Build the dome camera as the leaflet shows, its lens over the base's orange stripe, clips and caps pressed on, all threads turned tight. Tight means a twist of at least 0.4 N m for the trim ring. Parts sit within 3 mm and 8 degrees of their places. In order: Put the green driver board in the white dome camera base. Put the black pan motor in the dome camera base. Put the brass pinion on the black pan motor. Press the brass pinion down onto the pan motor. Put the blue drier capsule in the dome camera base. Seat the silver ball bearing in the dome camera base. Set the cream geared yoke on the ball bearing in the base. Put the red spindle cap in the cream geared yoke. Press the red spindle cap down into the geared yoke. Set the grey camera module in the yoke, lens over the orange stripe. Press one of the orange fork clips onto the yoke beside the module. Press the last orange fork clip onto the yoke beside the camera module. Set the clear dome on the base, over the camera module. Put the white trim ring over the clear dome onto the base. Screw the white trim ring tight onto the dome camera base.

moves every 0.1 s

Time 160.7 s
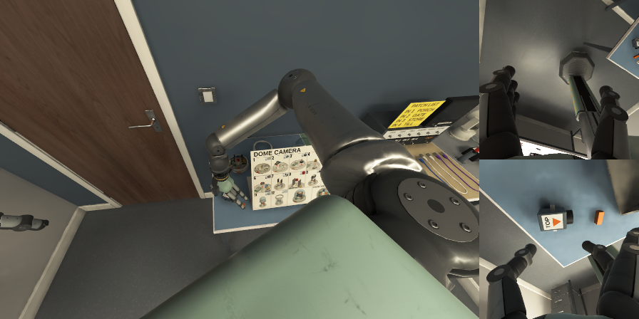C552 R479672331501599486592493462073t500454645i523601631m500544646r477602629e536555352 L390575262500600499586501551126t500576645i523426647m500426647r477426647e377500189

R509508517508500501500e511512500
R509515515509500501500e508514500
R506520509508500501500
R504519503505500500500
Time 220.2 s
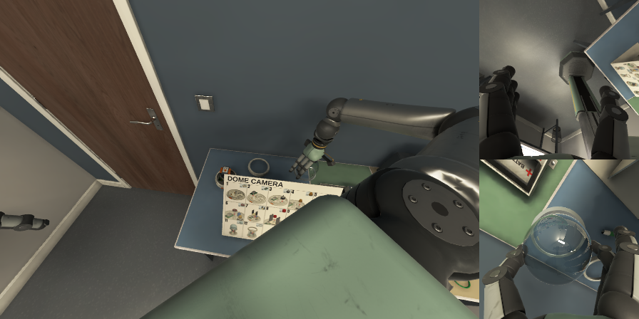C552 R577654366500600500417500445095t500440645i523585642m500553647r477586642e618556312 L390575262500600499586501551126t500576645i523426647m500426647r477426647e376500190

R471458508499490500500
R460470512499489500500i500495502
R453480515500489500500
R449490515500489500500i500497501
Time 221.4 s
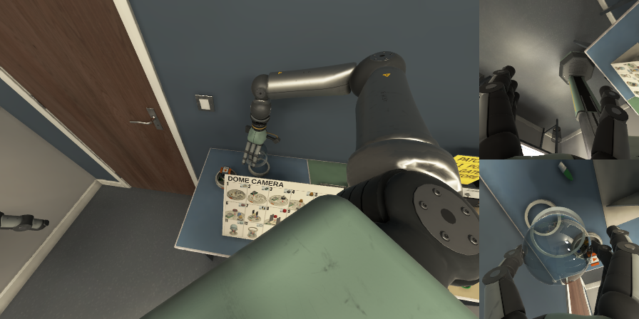C552 R513642374501600499455499411095t500440645i523578645m500553647r477587642e577544345 L390575262500600499586501551126t500576645i523426647m500426647r477426647e376500189

R448498488500489500500
R449500486500489501500
R449501486500489501500
R450504485500489500500
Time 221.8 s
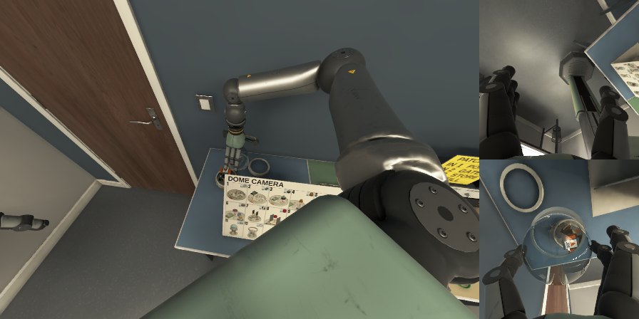C552 R490643368501600498470499404095t500440645i523578645m500553647r477587642e558544351 L390575262500600499586501551126t500576645i523426647m500426647r477426647e376500189

R453508486500490500500e452502504
R468517490500493501500
R484521494501496501500
R496514498
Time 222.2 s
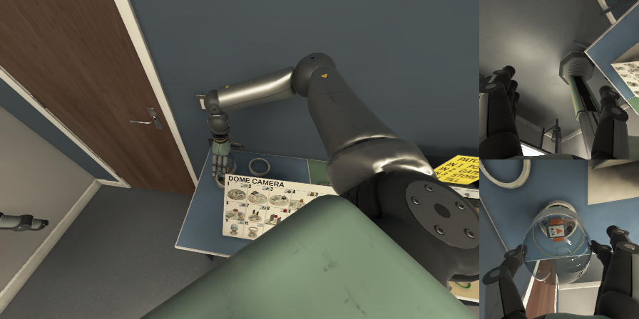C552 R478650365501600499479499402095t500440645i523578645m500553647r477587641e544547352 L390575262500600499586501551126t500576645i523426647m500426647r477426647e377500189

hold
hold
hold
hold
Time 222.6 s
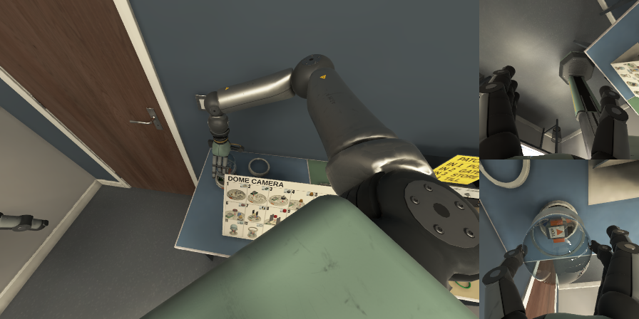C552 R478651365500600499479499402095t500440645i523578645m500553647r477587641e543547352 L390575262500600499586501551126t500576645i523426647m500426647r477426647e376500189

hold
hold
hold
R502501499
R502512499499500498500
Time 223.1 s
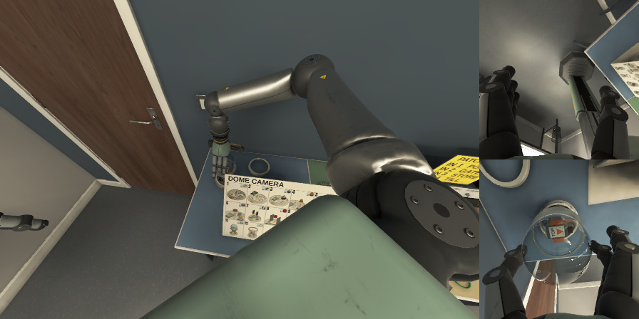C552 R478651365500600499479499402095t500440645i523578645m500553647r477587641e543548352 L390575262500600499586501551126t500576645i523426647m500426647r477426647e377500189

R502524500498499497500
R501531500498499498500
R500531499499500499500
R501526499
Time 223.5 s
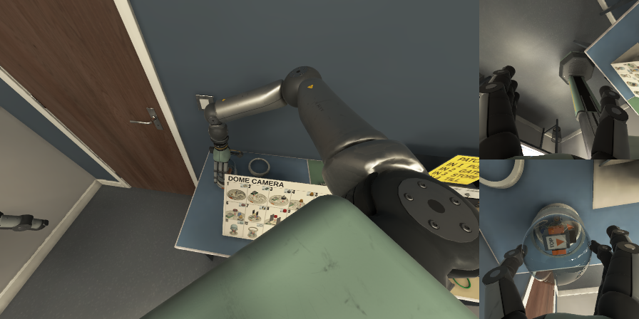C552 R478663365504600496480497402095t500440645i523578645m500553647r477587641e538555352 L390575262500600499586501551126t500576645i523426647m500426647r477426647e377500189

R502520499
R502511499
hold
hold
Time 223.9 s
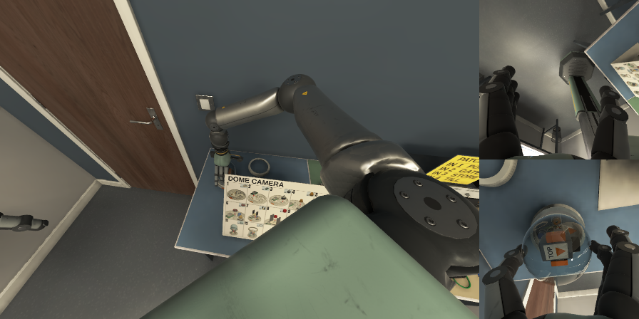C552 R478669365504600496480497402095t500440645i523578645m500553647r477587641e537558351 L390575262500600499586501551126t500576645i523426647m500426647r477426647e377500189

hold
R500500499502500501500
R500501499503500502500
R501502499
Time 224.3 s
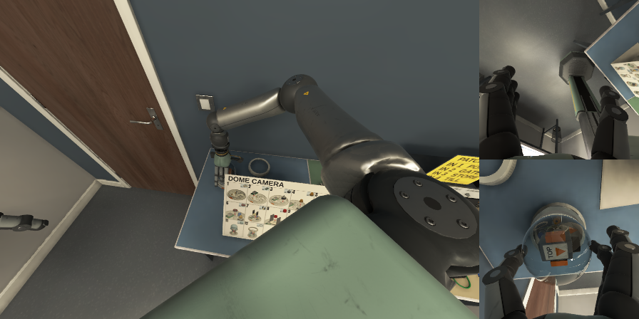C552 R478670365502600499480499402095t500440645i523578645m500553647r477587641e538559351 L390575262500600499586501551126t500576645i523426647m500426647r477426647e377500189

R501503499
R501504499
R501504499
R500503500
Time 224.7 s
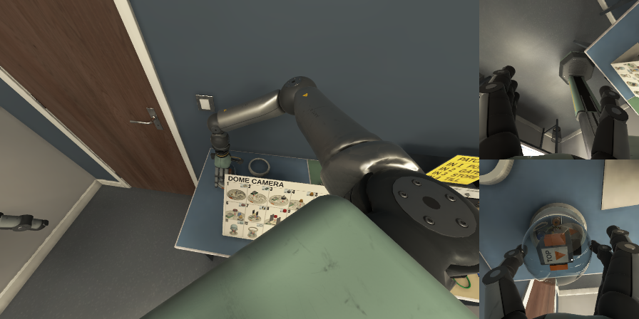C552 R478672365502600499480499402095t500440645i523578645m500553647r477587641e538560351 L390575262500600499586501551126t500576645i523426647m500426647r477426647e377500189

R501499499
hold
hold
hold
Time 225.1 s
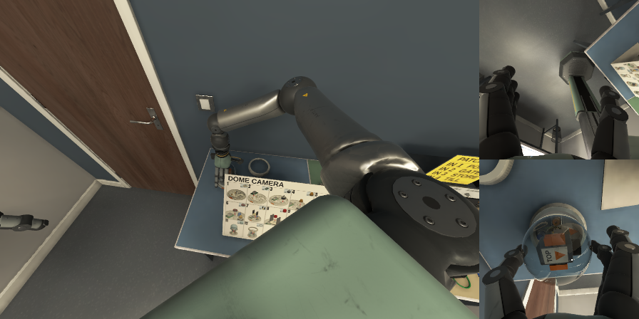C552 R478671365502600499480499402095t500440645i523578645m500553647r477587641e538560351 L390575262500600499586501551126t500576645i523426647m500426647r477426647e377500189

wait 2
Rm500483500
R501500500t500505501m500492500r500501500
Rt500499500m500500501
R501499499m500501500
Rt500499500
R500498499t500499500m500501500
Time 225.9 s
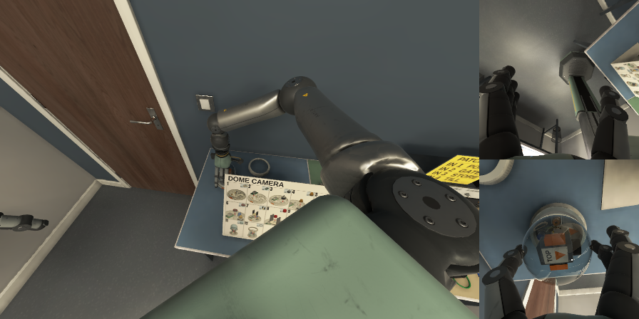C552 R478671365502600499480499402098t500439645i523578645m500555647r477587641e538560351 L390575262500600499586501551126t500576645i523426647m500426647r477426647e377500189

R500497499t500498500m500501500
R501493499t500493500i500504498m500506500r500501499
R501482500t500490501i500513493m500512500r500509494
R501470500t500490501i500514492m500515500r500512492
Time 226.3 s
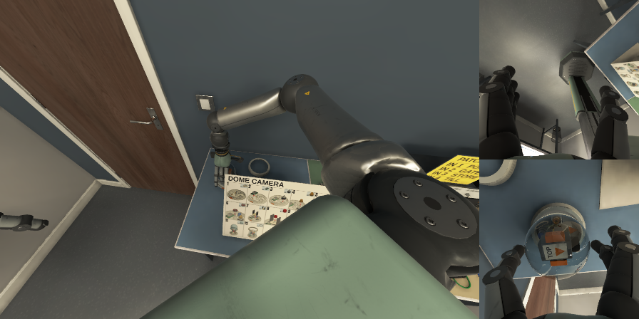C552 R478668365502600499480500402110t500433645i523582643m500560647r477589640e539558351 L390575262500600499586501551126t500576645i523426647m500426647r477426647e377500189

R501464499t500492500i500514492m500514500r500511492
R502463499500499500500i500512492m500508500r500507494
R508467502499492498500i500510492r500505495
R518471507499482496500i500507494
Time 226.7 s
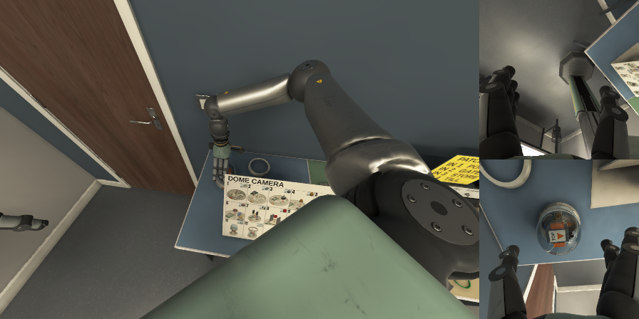C552 R479653366503600499485500401126t500425645i523598633m500574647r477599632e543549352 L390575262500600499586501551126t500576645i523426647m500426647r477426647e377500189

R530481512500469492500t500499500r500504496e505479499
R540490515501460490500r500502498e503480498
R544495517502456489500
R546498517503455489500
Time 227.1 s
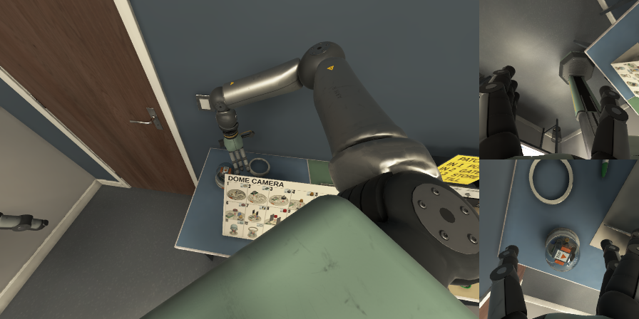C552 R495647372515599506540500408126t500424645i523602629m500574647r477597634e547540351 L390575262500600499586501551126t500576645i523426647m500426647r477426647e377500189

R546501516505456491500r500505495
R546504515507455492500e538497496
R544511513508456493500e550512494
R541519512509457494500e562530489
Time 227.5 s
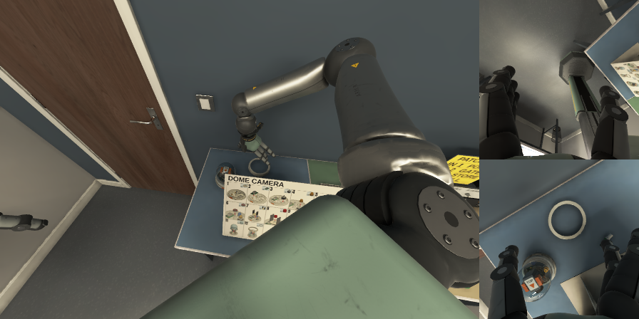C552 R515649380516595527588499453126t500424645i523602629m500574647r477598634e564540349 L390575262500600499586501551126t500576645i523426647m500426647r477426647e377500189

R533531510508466496500e554539487
R523540507506476498500e538538488
R512543504503487499500e516533493
R503538501
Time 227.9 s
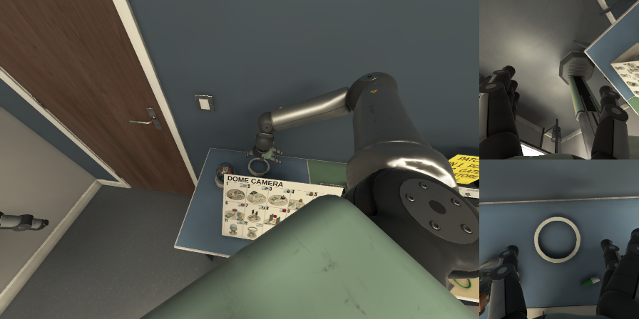C552 R524665384506592540599498489126t500424645i523602629m500574647r477598633e580556345 L390575262500600499586501551126t500576645i523426647m500426647r477426647e376500189

R499522499
R499507498
hold
hold
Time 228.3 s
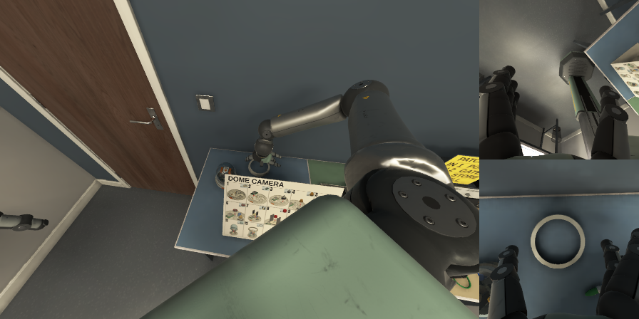C552 R524672384506592540599498490126t500424645i523602629m500574647r477598633e579559345 L390575262500600499586501551126t500576645i523426647m500426647r477426647e377500189

hold
R500499499500499500500
R499507500
R498523502
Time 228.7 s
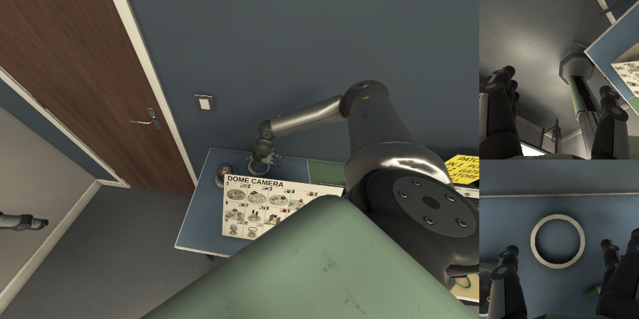C552 R524673384506592540600498490126t500424645i523602629m500574647r477598633e579560345 L390575262500600499586501551126t500576645i523426647m500426647r477426647e376500189

R498531502501499500500
R499528500
R500518499
R501507499
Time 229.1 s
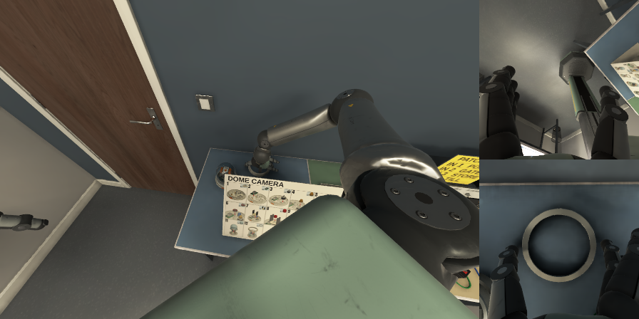C552 R523685384505591540600498491126t500424645i523602629m500574647r477598633e574566346 L390575262500600499586501551126t500576645i523426647m500426647r477426647e376500189

hold
hold
R500499499
Rt500501498i500501499m500499499r500507494
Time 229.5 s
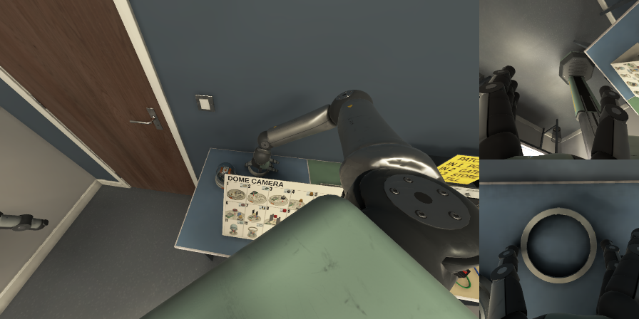C552 R524685385505591541600498491126t500424645i523602629m500574647r477598633e574566346 L390575262500600499586501551126t500576645i523426647m500426647r477426647e376500189

Rt500505501m500490503
Rt500506501m500489503
Rt500509503m500488503r500502498
Rt500509502m500490501
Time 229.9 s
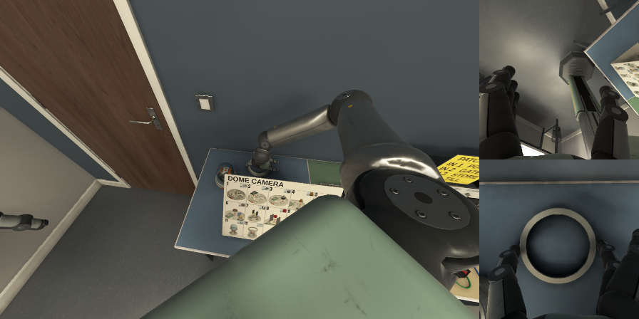C552 R524685385505591540600498491119t500429646i523603628m500566649r477603629e574566346 L390575262500600499586501551126t500576645i523426647m500426647r477426647e376500189

Rt500509502m500489502
Rm500486502r500501499
Rt500509501m500481503r500502498
Rt500511502
Rt500513502
Rt500515503
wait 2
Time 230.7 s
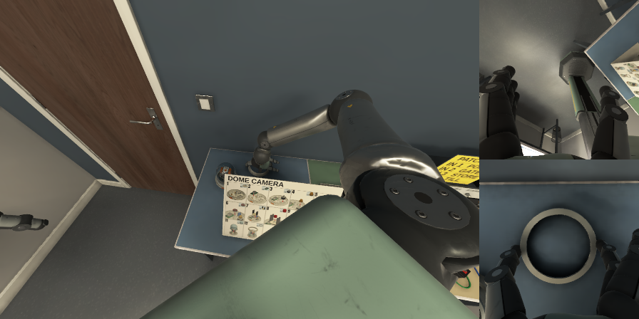C552 R523685385505591541600498491117t500431645i523603628m500566648r477602630e574566346 L390575262500600499586501551126t500576645i523426647m500426647r477426647e376500189

R501485499
R500468499
R499456499500502500500m500487502
R498453498500503500500m500495501
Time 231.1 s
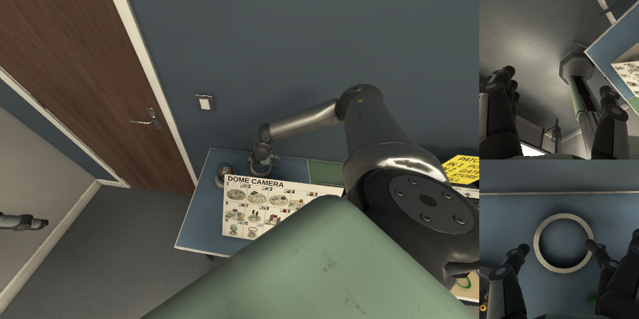C552 R523673384506591541600498490089t500443648i523603628m500549651r477602630e578561345 L390575262500600499586501551126t500576645i523426647m500426647r477426647e376500189

R493453496501505500500m500498500e499479502
R494471496501504500500
R496490499
hold
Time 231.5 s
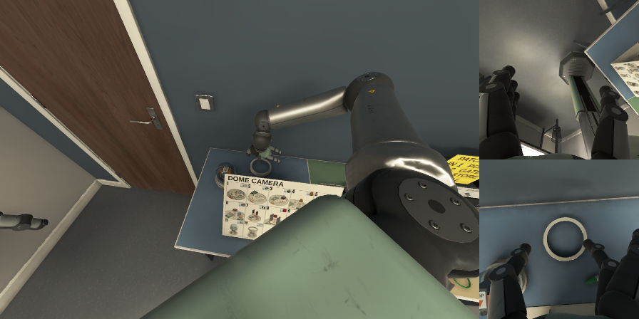C552 R522660384507591541599498486085t500444648i523603628m500547651r477602630e579555346 L390575262500600499586501551126t500576645i523426647m500426647r477426647e377500189

hold
hold
R502506499t500496498i500499501m500506498
R504513499t500490497m500516496
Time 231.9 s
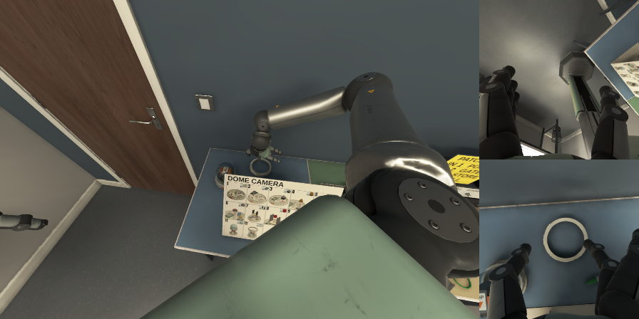C552 R522662384508591541599498486086t500444648i523603628m500548651r477602630e578555345 L390575262500600499586501551126t500576645i523426647m500426647r477426647e376500189

R504515499500499500500t500487497m500519496
R504515499t500485498m500519497
R505516499500499500500t500489500m500515499r500501499
R505516500m500509499
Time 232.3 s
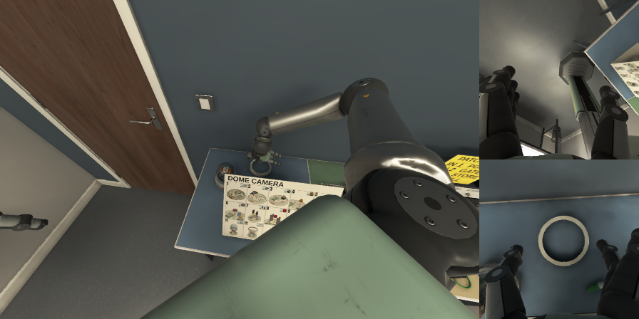C552 R523668384507591541599498487118t500432645i523602629m500567647r477602630e578558345 L390575262500600499586501551126t500576645i523426647m500426647r477426647e376500189

R505515500499499500500t500495500
R504515499r500502498
R504515499
R504514499
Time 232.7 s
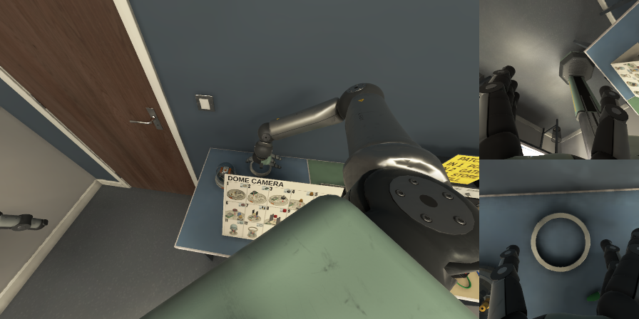C552 R525676384507591540599498488126t500425645i523602629m500574647r477601630e578562345 L390575262500600499586501551126t500576645i523426647m500426647r477426647e376500189

R503508499500499500500
hold
hold
hold
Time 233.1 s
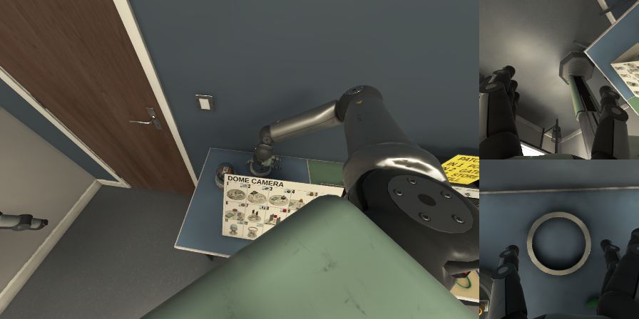C552 R526678384507591540599498489126t500425645i523602629m500574647r477601630e578563345 L390575262500600499586501551126t500576645i523426647m500426647r477426647e376500189

R500507499
R500514500
R500516500
R500513500
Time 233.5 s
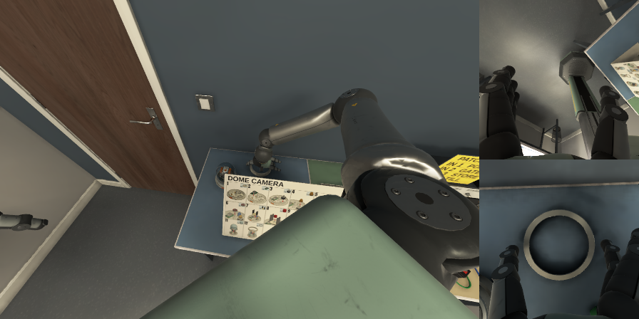C552 R526683385507591540599498489126t500425645i523602629m500574647r477601630e576565345 L390575262500600499586501551126t500576645i523426647m500426647r477426647e376500189

R501507498
R501501499501501501500
hold
R500499499500500500500
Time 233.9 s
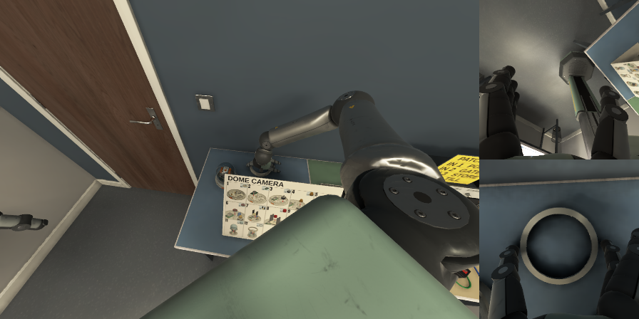C552 R526685384506591540599499488126t500425645i523602629m500574647r477601630e576566345 L390575262500600499586501551126t500576645i523426647m500426647r477426647e376500189

R500499499t500503500i500501499m500497500r500503497
Rt500500499m500490503
Rt500504500m500487503
Rt500506501m500487503
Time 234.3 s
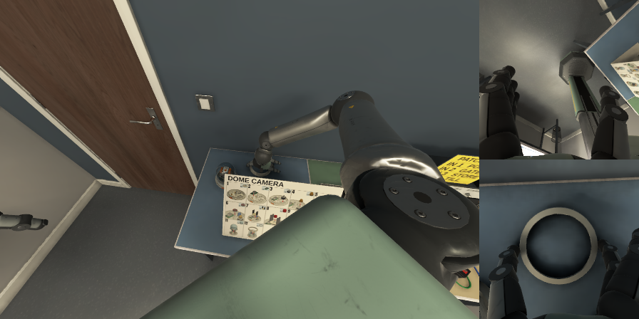C552 R526686384506591540599498488122t500426645i523603629m500567648r477601630e575566345 L390575262500600499586501551126t500576645i523426647m500426647r477426647e376500189

Rt500508502m500489502
Rt500509502m500486502
Rt500510502m500484502
Rt500511502
Rt500514503
Rt500518504
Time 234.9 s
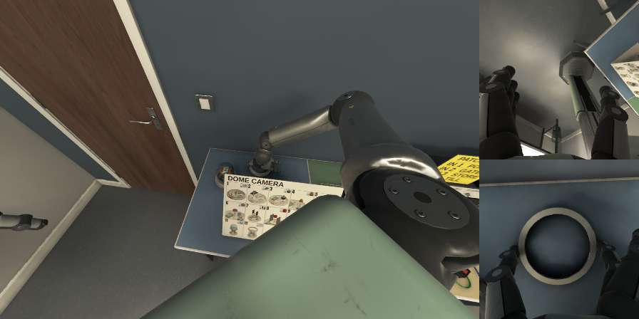C552 R526686384506591540599498488118t500429645i523603628m500565648r477601630e575566345 L390575262500600499586501551126t500576645i523426647m500426647r477426647e376500189

Rt500522505
hold
hold
R501484499
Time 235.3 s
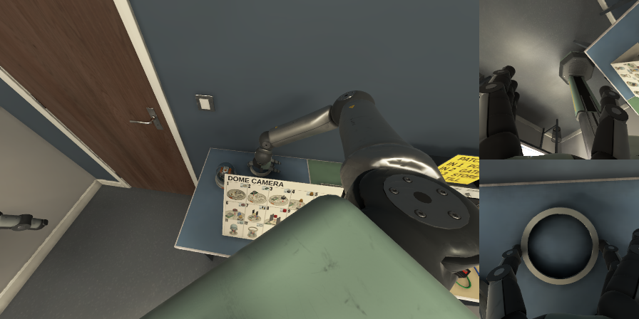C552 R526685384506591540599498488117t500433647i523603628m500569647r477601630e576566345 L390575262500600499586501551126t500576645i523426647m500426647r477426647e377500189

R501467499e508483499
R498456499500501500500e509479499
R497452498501503500500e507479499
R491451496502505500500e500480502
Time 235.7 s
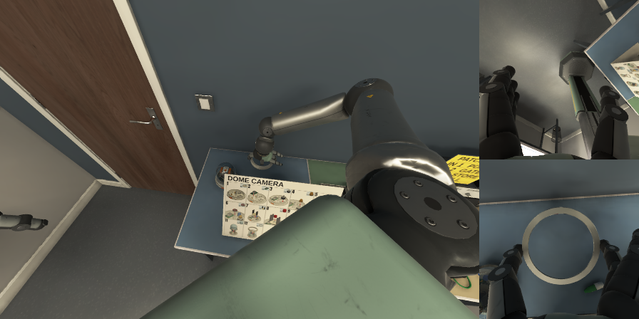C552 R525665384507591541599499485117t500434647i523603628m500570647r477602630e580558344 L390575262500600499586501551126t500576645i523426647m500426647r477426647e376500189

R483453493502507499500e487483507
R473461489502508499500e470486512 Le500500502
R463470485502508499500e455487515
R457480482502508499500e442483514
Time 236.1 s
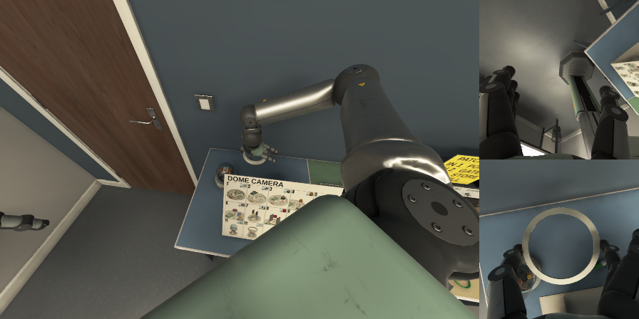C552 R512650379513590543597499474117t500434647i523603628m500570646r477602630e570552348 L390575262500600499586501551126t500576645i523426647m500426647r477426647e376500189

R453487481502508499500e428474512
R453494480502508499500e423477506
R452497479503508499500e422481498
R452500479503507499500e425489492
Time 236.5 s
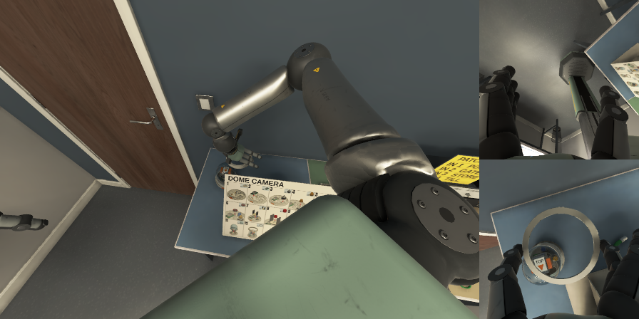C552 R492648370519588544593498463117t500434647i523603628m500570646r477602630e538541351 L390575262500600499586501551126t500576645i523426647m500426647r477426647e377500189

R456503481502507499500e431493486
R465507485501506500500e446500486
R477511489501504500500
R490508494
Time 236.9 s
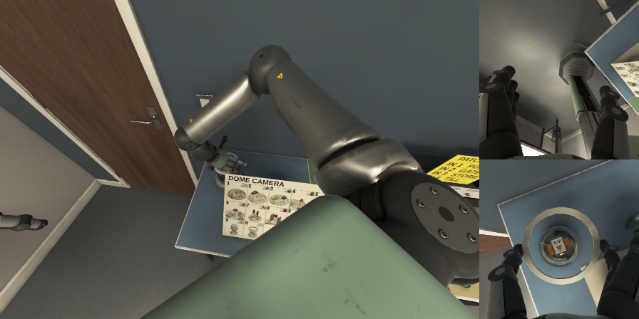C552 R479652364524587544589498455117t500434647i523603628m500570646r477602630e516541346 L391575262500600499586501551126t500576645i523426647m500426647r477426647e377500189

R498503498
hold
hold
hold
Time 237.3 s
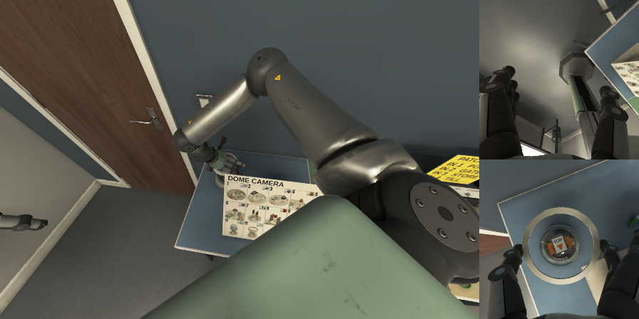C552 R478652364524587544590498456117t500434647i523603628m500570646r477602630e514542345 L390575262500600499586501551126t500576645i523426647m500426647r477426647e377500189

hold
R501512501
R502526502
R502533502
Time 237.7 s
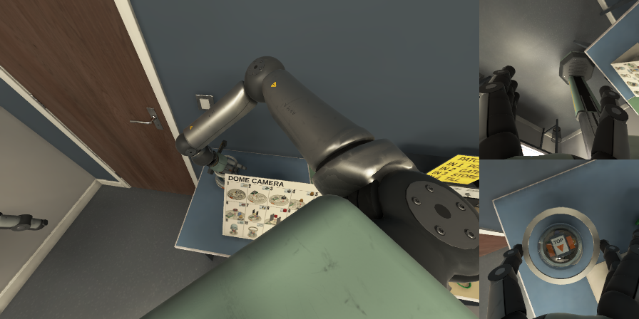C552 R478660365524587544589498455117t500434647i523603628m500570646r477602630e513546346 L390575262500600499586501551126t500576645i523426647m500426647r477426647e377500189

R502533501500500500500
R501533499
R501532499
R502527499
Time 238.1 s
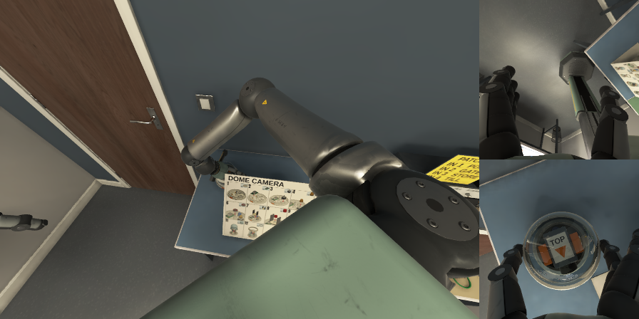C552 R478674365524587544589498455117t500435647i523603628m500570646r477602630e510557344 L390575262500600499586501551126t500576645i523426647m500426647r477426647e377500189

R502519500
R502513499
Re502508500
R501499500
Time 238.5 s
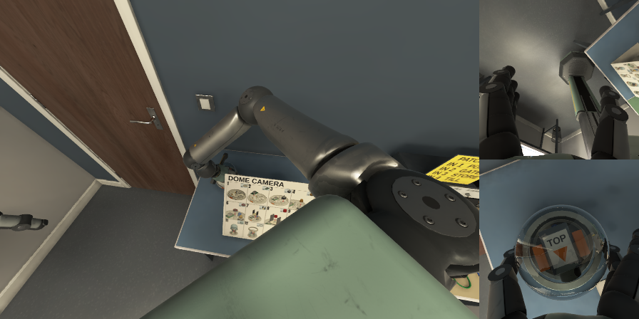C552 R478679365524587544589498455117t500435647i523603628m500570646r477602630e510562343 L390575262500600499586501551126t500576645i523426647m500426647r477426647e377500189

hold
hold
hold
R501501499
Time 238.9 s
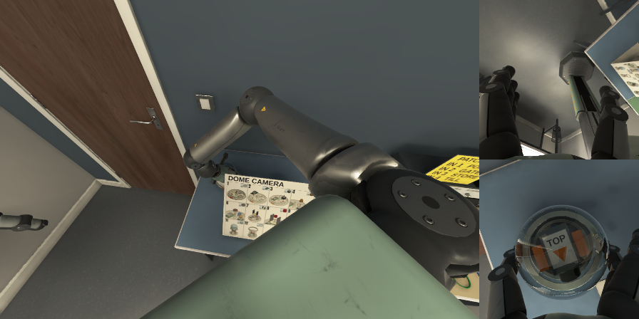C552 R478679365524587544589498455117t500435647i523603628m500570646r477602630e510563344 L390575262500600499586501551126t500576645i523426647m500426647r477426647e377500189

R502504500
R502506500
R501505499
R501505499
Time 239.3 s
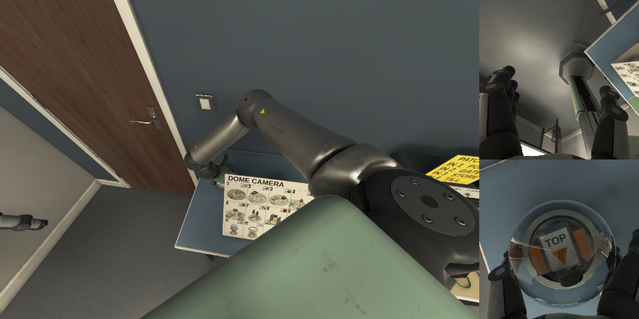C552 R478681365524587544589498455117t500435647i523603628m500570646r477602629e510564343 L390575262500600499586501551126t500576645i523426647m500426647r477426647e377500189

R502504499
R502502500e502506500
R501499500e498501499
Re497498499
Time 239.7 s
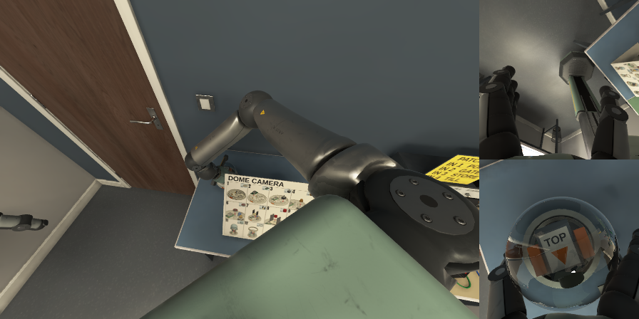C552 R478682365523587544589499455117t500435647i523603628m500570646r477602629e510565343 L390575262500600499586501551126t500576645i523426647m500426647r477426647e377500189

hold
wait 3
R502498500t500510502m500486503r500501499
R502496500t500502501m500497501
R502495500t500499500m500501500r500501500
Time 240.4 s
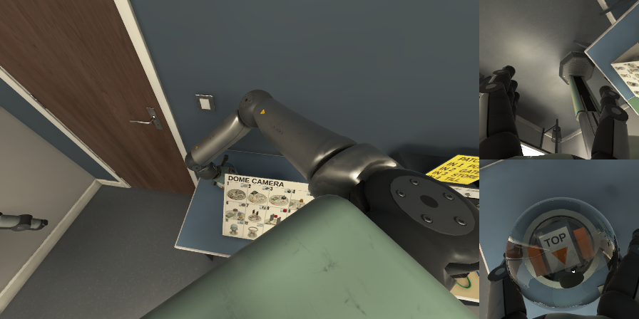C552 R478681365523587544589499455118t500434647i523603628m500570646r477602630e510564343 L390575262500600499586501551126t500576645i523426647m500426647r477426647e377500189

R501495499
R501495499t500499500m500501500
R502495498499497500500m500501500r500500501
R504493495495483500500t500497500m500503500r500501500e529498512
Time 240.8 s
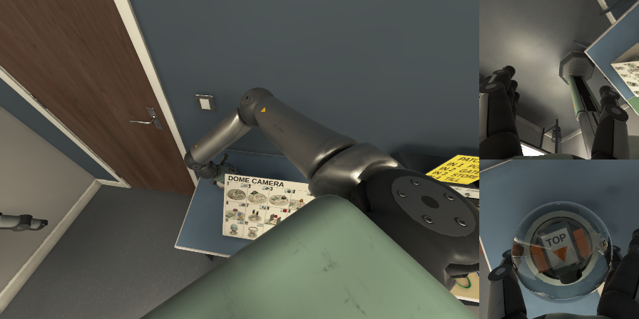C552 R478679365523587544590498457122t500432647i523603628m500572646r477603629e511563344 L390575262500600499586501551126t500576645i523426647m500426647r477426647e377500189

R506492493490468501500e558500520
R508494494488461502500t500495499e566497518
R508497495487459501500t500495499e555491511
R508499496487459499500t500495499i500499501e549494506
